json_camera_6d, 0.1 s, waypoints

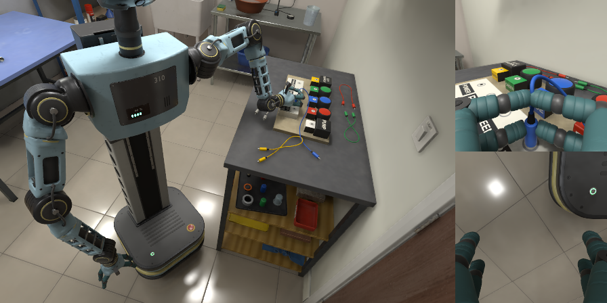R -464 510 1070, -9 69 72, 76 -42 50, 112, tips 19 -66 131, 19 66 131, -19 66 131, -19 -66 131. L 359 -286 1251, 83 -32 46, 55 64 -54, 0, tips 19 5 107, 19 -6 107, -19 -11 108, -19 11 108. Base. Camera 1612, 9 -69 -72
{"right": {"position": [-0.464, 0.510, 1.070], "rotation": [-0.642, -0.592, 0.486, 0.761, -0.415, 0.499], "gripper": 0.112, "thumb": [0.019, -0.066, 0.131], "index": [0.019, 0.066, 0.131], "middle": [-0.019, 0.066, 0.131], "ring": [-0.019, -0.066, 0.131]}, "left": {"position": [0.359, -0.286, 1.251], "rotation": [0.118, -0.701, -0.704, 0.552, 0.635, -0.540], "gripper": 0.000, "thumb": [0.019, 0.005, 0.107], "index": [0.019, -0.006, 0.107], "middle": [-0.019, -0.011, 0.108], "ring": [-0.019, 0.011, 0.108]}, "base": [0.000, 0.000, 0.000]}

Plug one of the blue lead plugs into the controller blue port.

{"right": {"position": [-0.464, 0.511, 1.070], "rotation": [-0.642, -0.593, 0.486, 0.760, -0.415, 0.499], "gripper": 0.112, "thumb": [0.019, -0.066, 0.131], "index": [0.019, 0.066, 0.131], "middle": [-0.019, 0.066, 0.131], "ring": [-0.019, -0.066, 0.131]}, "left": {"position": [0.358, -0.280, 1.257], "rotation": [0.120, -0.702, -0.702, 0.552, 0.635, -0.540], "gripper": 0.000, "thumb": [0.019, -0.005, 0.098], "index": [0.019, 0.009, 0.093], "middle": [-0.019, 0.007, 0.092], "ring": [-0.019, -0.006, 0.093]}, "base": [0.000, 0.000, 0.000]}
